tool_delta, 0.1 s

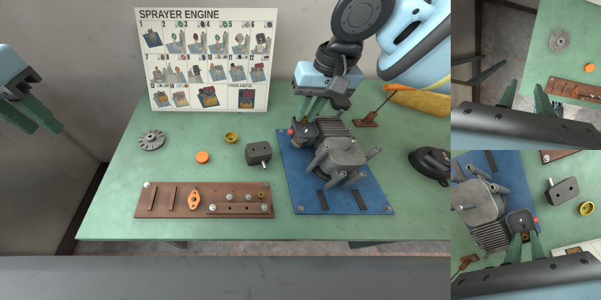R 197 285 307, 0 100 0, -100 0 8, 18. L -319 210 201, 0 100 0, 100 0 0, 36. Base. Head 0 54. Camera 398, 0 81 58, 100 0 0

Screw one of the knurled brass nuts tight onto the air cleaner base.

R500500500500500445500 L500500500 B500500500
